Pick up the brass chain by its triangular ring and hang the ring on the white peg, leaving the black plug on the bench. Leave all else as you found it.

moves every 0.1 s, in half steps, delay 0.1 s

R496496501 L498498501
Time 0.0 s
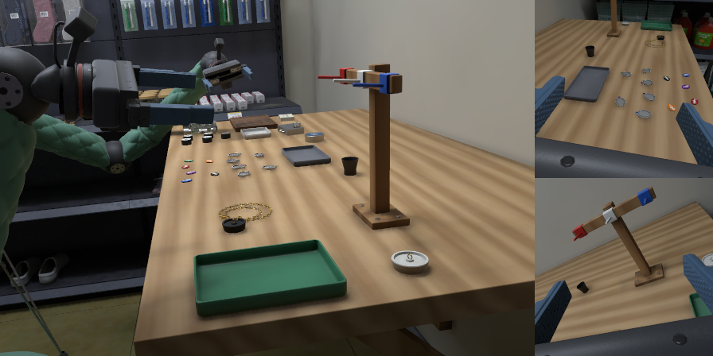C517 R477516401593515532528527408110e365617375 L473527590530521407406521474110e357589661

hold
R498496501 L496496501
R499496503501500502500 L496496501
R499496503501500504500e499490487
R500498504502500506500e497486482
R500498504502500506500e496482480
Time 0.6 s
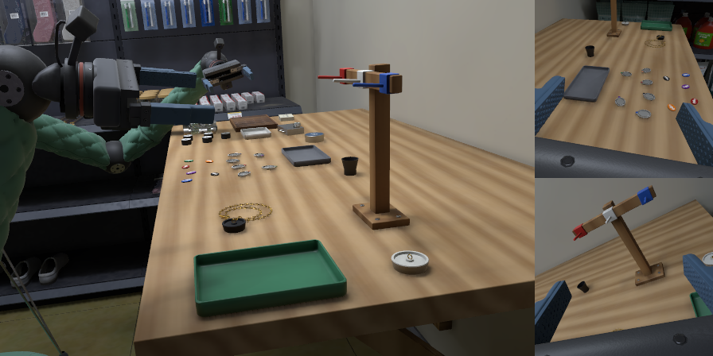C517 R477516401593516532527528408110e365617374 L473527590530521407406521474110e357589661

R500500506501498508500e497480477
R501500508502498510500e498474473
R501500508503500512500e495470467
R500502511503502514500e497466465
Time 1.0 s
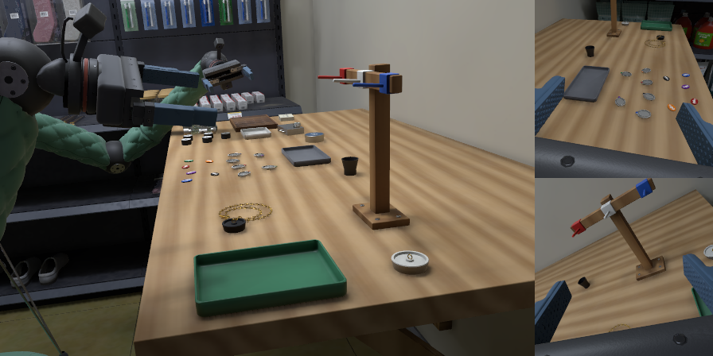C517 R478517402592521534526531409110e364612369 L473527590530521407406521474110e357589661

R500502511503500514500e496462463
R503502512504500516500e497458460
R503502512505502517500e498452458
R503506514504504520500e497446454
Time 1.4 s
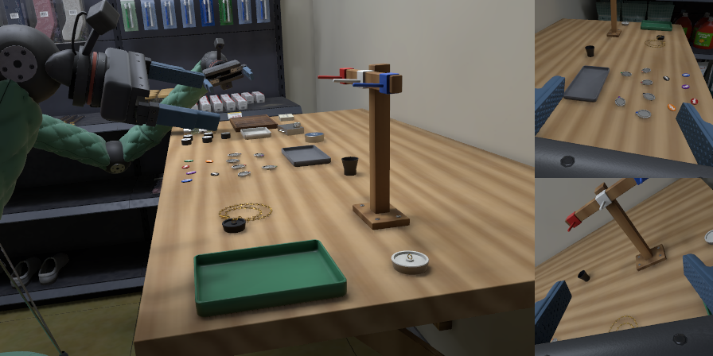C517 R479518404590529534522536410110e363605361 L473527590530521407406521474110e357589661

R503508514504504520500e497442454
R504508516505504522500e498436453
R502510516503504523500e501432454
R502510516503506525500e501428454
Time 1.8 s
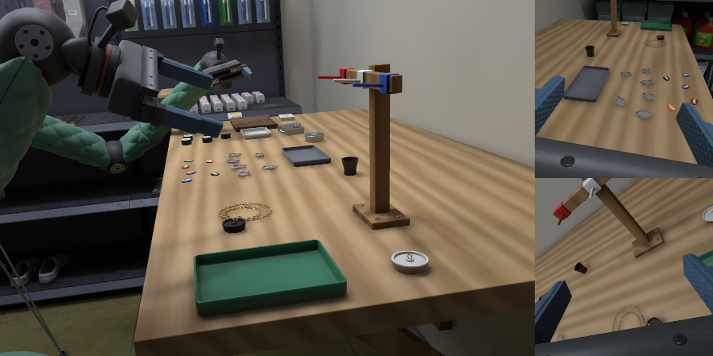C517 R480520407585541532514542410110e362594352 L473527590530521407406521474110e357589661

R502512516503508525500e504422455
R503512518503510525500e506416457
R501516519502512527500e507414458
R501516519502514527500e511408463
